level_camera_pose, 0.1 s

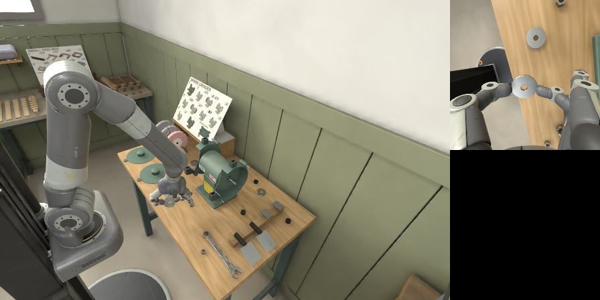R -205 798 691, -18 98 12, 92 12 37, 43, tips 0 -36 158, 30 102 174, 0 30 160, -30 96 176. Base. Camera 882, 3 58 81, 100 -5 0
R449700423482598512592512537043t500500500i500500500m500500500r500500500 B500500500

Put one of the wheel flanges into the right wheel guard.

R450697421479597515596517523028t500506498i500505496m500491497r500499500
